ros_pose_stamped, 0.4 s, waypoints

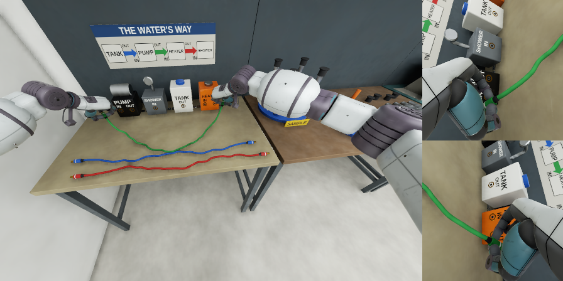R 945 -15 105, 51 -19 -84, 38 92 2, 1, tips 23 43 132, 27 73 135, 9 56 79. L 789 592 101, 35 40 -85, -77 63 -2, 1, tips 25 -43 132, 27 -73 135, 9 -56 78. Base. Camera 233 5 535, 69 5 -72, 7 -100 0
right_pose: {position: {x: 0.9452, y: -0.0154, z: 0.1051}, orientation: {x: 0.190, y: 0.939, z: -0.047, w: 0.281}}
right_gripper: {position: 0.0010}
right_thumb: {thumb_x: 0.0232, thumb_y: 0.0430, thumb_z: 0.1321}
right_index: {index_x: 0.0271, index_y: 0.0729, index_z: 0.1354}
right_middle: {middle_x: 0.0086, middle_y: 0.0560, middle_z: 0.0787}
left_pose: {position: {x: 0.7890, y: 0.5923, z: 0.1013}, orientation: {x: -0.414, y: 0.867, z: 0.112, w: 0.254}}
left_gripper: {position: 0.0013}
left_thumb: {thumb_x: 0.0249, thumb_y: -0.0426, thumb_z: 0.1323}
left_index: {index_x: 0.0269, index_y: -0.0727, index_z: 0.1353}
left_middle: {middle_x: 0.0087, middle_y: -0.0558, middle_z: 0.0782}
base: {forward: 0.0000, left: 0.0000, turn_left: 0.000}

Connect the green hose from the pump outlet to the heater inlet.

right_pose: {position: {x: 0.9604, y: 0.0601, z: 0.1118}, orientation: {x: -0.030, y: 0.954, z: 0.014, w: 0.300}}
right_gripper: {position: 0.0008}
right_thumb: {thumb_x: 0.0287, thumb_y: 0.0699, thumb_z: 0.1158}
right_index: {index_x: 0.0329, index_y: 0.0465, index_z: 0.1162}
right_middle: {middle_x: 0.0086, middle_y: 0.0561, middle_z: 0.0787}
left_pose: {position: {x: 0.8478, y: 0.5443, z: 0.1077}, orientation: {x: -0.188, y: 0.938, z: 0.054, w: 0.285}}
left_gripper: {position: 0.0002}
left_thumb: {thumb_x: 0.0298, thumb_y: -0.0694, thumb_z: 0.1167}
left_index: {index_x: 0.0332, index_y: -0.0460, index_z: 0.1156}
left_middle: {middle_x: 0.0087, middle_y: -0.0553, middle_z: 0.0786}
base: {forward: 0.0000, left: 0.0001, turn_left: 0.000}
